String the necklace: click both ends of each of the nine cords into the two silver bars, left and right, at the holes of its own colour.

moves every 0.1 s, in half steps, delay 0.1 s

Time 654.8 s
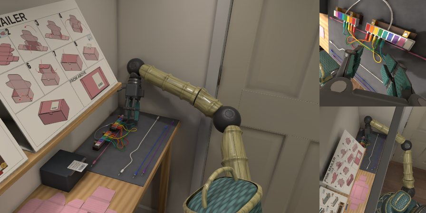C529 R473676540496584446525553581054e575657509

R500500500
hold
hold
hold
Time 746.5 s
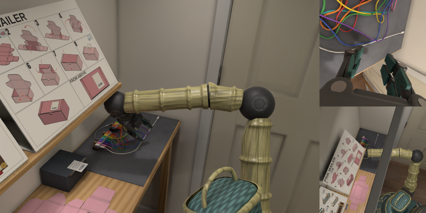C529 R488674510542581541564441550054e581613463

R516522580492562523500e489524543
R521516587492562528500e505528547
R532500596486554537500e539536555
R542486606482548547500e570546563
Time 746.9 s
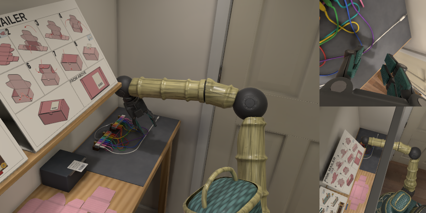C529 R493677530536592515590461518054e583619473

R549478607481546551500e583550561
R543482599484548548500e576550552
R525504578493554535500e550534532
R509528554502560521500e524514512
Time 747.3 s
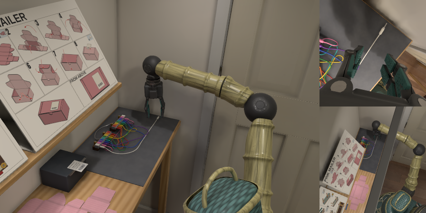C529 R502675551504600497599495484054e597629484

R496534530506550508500e507500499
R496530513507534501500
R497516503506516500500
R499504499
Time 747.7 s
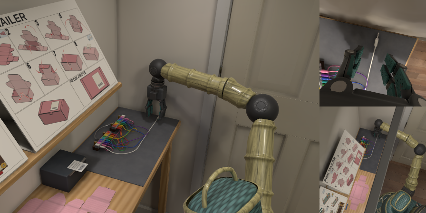C529 R501681555500600499590500457054e598629484

hold
R499500499
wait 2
R499498499
R497498497
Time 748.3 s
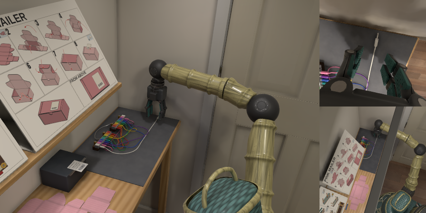C529 R501681555500600500590500457054e598629484

hold
hold
hold
R503506503500492500460
R506512508500484500500
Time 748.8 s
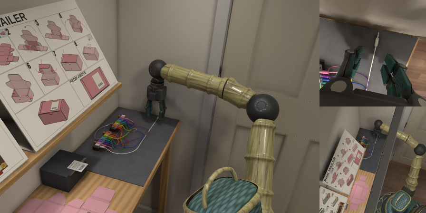C529 R501681555500600500590500457054e598629484

R506520508500486500500
R504524504500490500500
R501522501500494500500
R499520501
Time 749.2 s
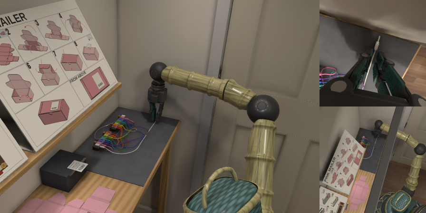C529 R502685556500600500594500467014e599631486

R497514500e503508508
R500510500
hold
hold
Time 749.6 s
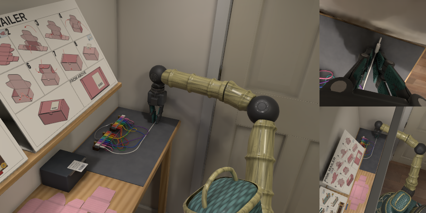C529 R502688557500600500595500467014e600632487

R499502499500500500486
hold
hold
hold
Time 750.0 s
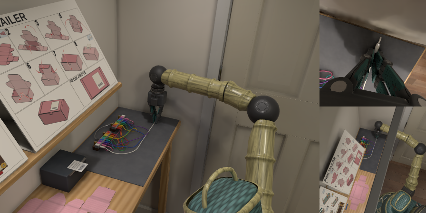C529 R502688557500600500595500467007e600632487

hold
hold
R494482494500494500500
R490466490500484503500
R486464483501464507500
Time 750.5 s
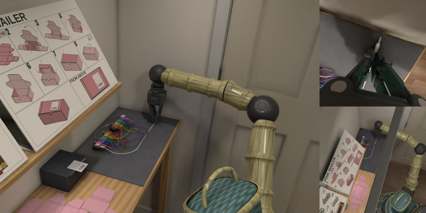C529 R501685556499600500596501473006e600631486

R483472480502446513500e526518514
R481482482500438514500e527530524
R480488483500436514500e521532527
R479492485497436514500e513532530
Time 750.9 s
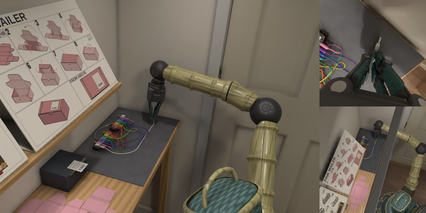C529 R497680552490599498598510517006e605636490

R477492486496436513500e503532531
R477498489494436511500e493534533
R473500490492438511500e483534531
R472500492492438511500e473532533
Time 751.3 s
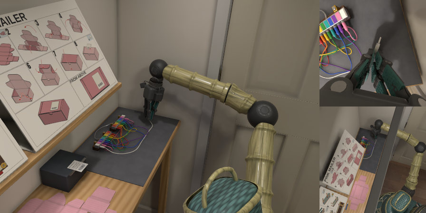C529 R492680549484598487578520560006e603643497

R470504496490438510500
R466506498489436509500
R462510499490438507500
R466514500493456504500
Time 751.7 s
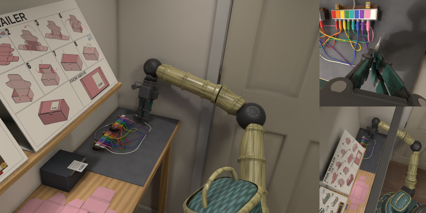C529 R486681549486596474545529584006e596648502

R472514500496474501500
R476508502497486500500
R480506503
R486502503
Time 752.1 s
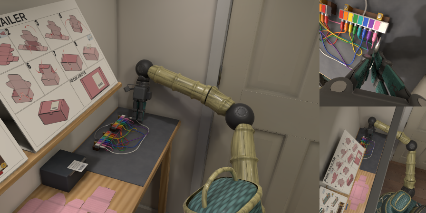C529 R480683550491594469529533590006e586651505

R487500504501502501500
R487500504
R489500503
hold
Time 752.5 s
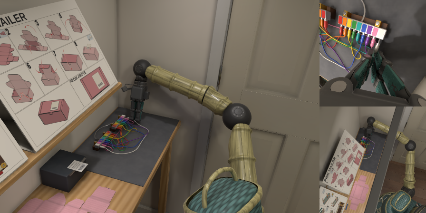C529 R477683550490595469529533590006e583651505

R494500500
hold
hold
R494500500e497506506
hold
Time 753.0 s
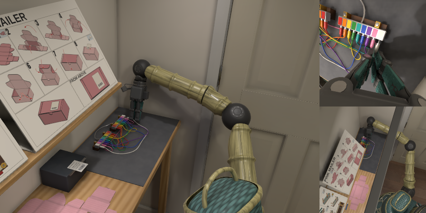C529 R477683550490595469529532590006e582651505

R494498500
R496498499500500500510
R496498499500500500507
hold
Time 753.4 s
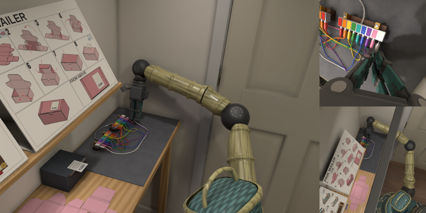C529 R476683551491595469529533590016e581652506

hold
R499500499
R507500496
R515500493
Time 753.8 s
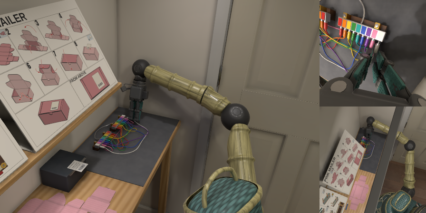C529 R477683550490595469529533590013e582652506

R513498493
R506498497
hold
R501500499500500500487
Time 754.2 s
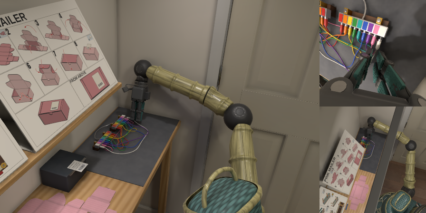C529 R478683550490595469529532590013e584651506

hold
R499498499
hold
hold
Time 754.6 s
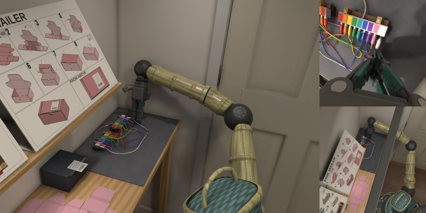C529 R479683550490595469529533590001e585651505

R493498501
R487498504
R486500503
R486500503
R482500504
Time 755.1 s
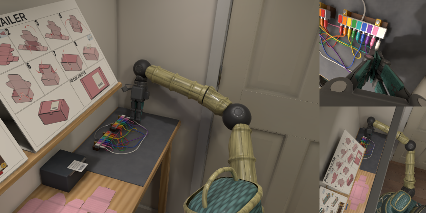C529 R478683550491594469529533590001e583651505

R479498504
R479498504
R484498502
hold
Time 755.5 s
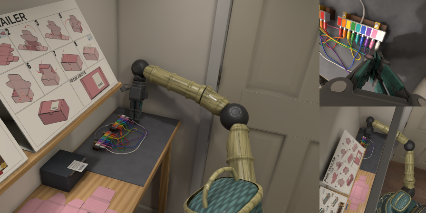C529 R476684551492594468529533590001e580651505

hold
R492498500
R496498499503502506515
R499498499
hold
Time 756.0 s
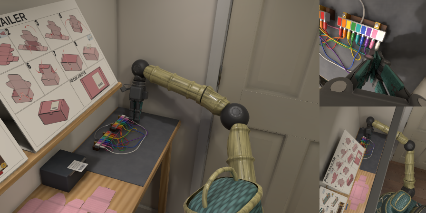C529 R476683550491595469529532590014e581651505

hold
R496496499
R499486499
R500474497499500501533
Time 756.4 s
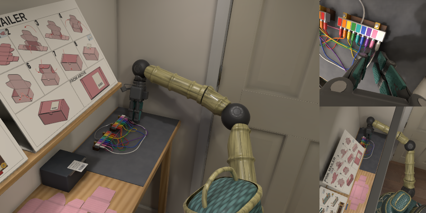C529 R476683551490595469529532590020e582651505

R501468496
R506470497
R504480499
R501492499
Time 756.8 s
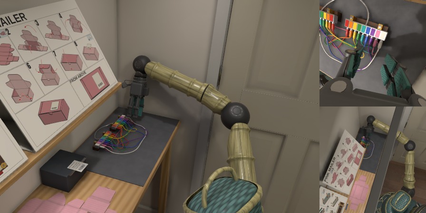C529 R477678550490594469529533590054e581649504

hold
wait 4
R500500500
hold
hold
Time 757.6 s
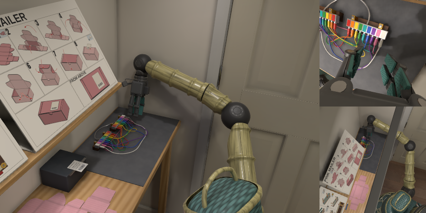C529 R477677550490594469529533590054e581649504

hold
R507482487504500499500
R515462473508500497500e520480486
R516438455516500496500e524466473
R515428442518500493540e522454460
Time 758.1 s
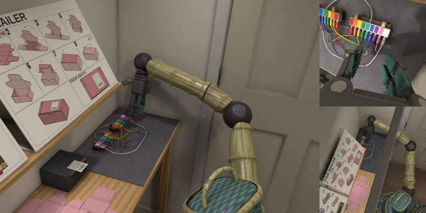C529 R480671547491596473529529591054e585645501

R509420431520500494540e517448455
R506420431520500494540
R504424431518500493540
R501428431520500491500
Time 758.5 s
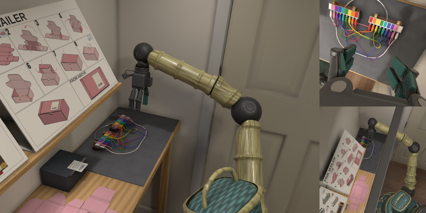C529 R481655532495599487531513594100e587633490

R501440442518500493500
R500458460516500496500e501474470
R500480480e500488489
hold
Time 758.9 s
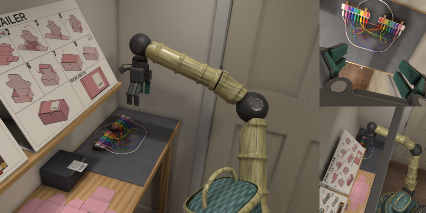C529 R482643521500600500531500595112e588627482

hold
hold
hold
hold
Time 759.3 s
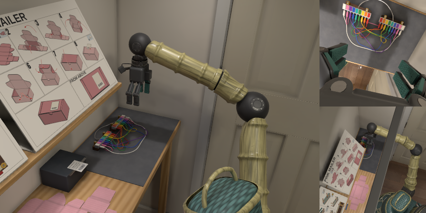C529 R482643521500600500531500595112e588626483

hold
hold
hold
hold
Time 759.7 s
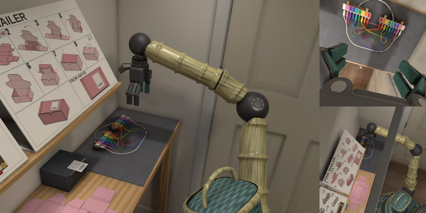C529 R482643521500600500531500595112e588627483

hold
hold
hold
hold
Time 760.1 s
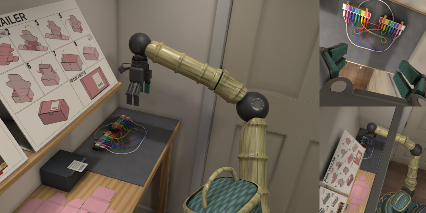C529 R482643521500600500531500595112e588627483

done
